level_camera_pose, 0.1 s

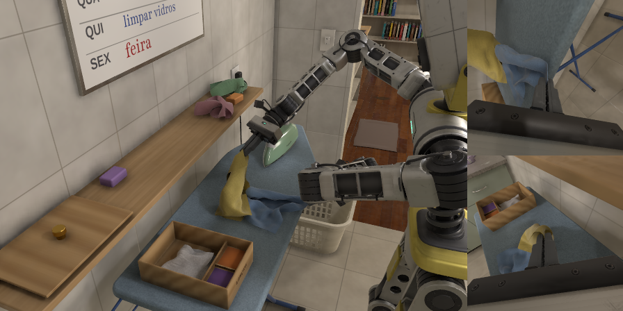R 25 604 1073, -67 53 -52, -63 -4 77, 2. L 234 753 1002, -75 64 14, 63 77 -12, 2. Base. Camera 1653, -1 50 87, 100 2 0
R506651518433553448437496577002 L558688501425564514563577488002 B500500500

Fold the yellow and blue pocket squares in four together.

R510651518437552443429490570000 L558688501425564514563577488004
